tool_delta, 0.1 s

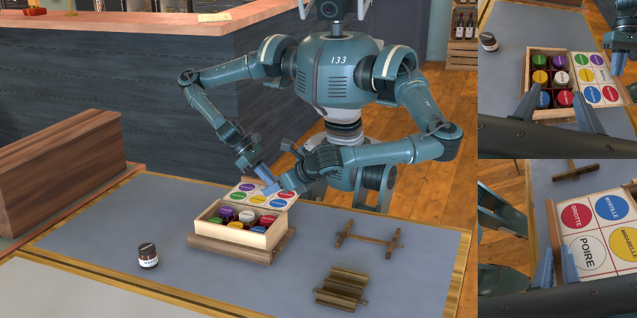R 64 747 1533, 63 71 -32, -46 1 -89, 12. L 60 639 1265, -60 60 54, 67 0 74, 50. Base. Camera 840, -2 40 92, 100 5 0

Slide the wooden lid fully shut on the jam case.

R500506500500500500488 B500500500
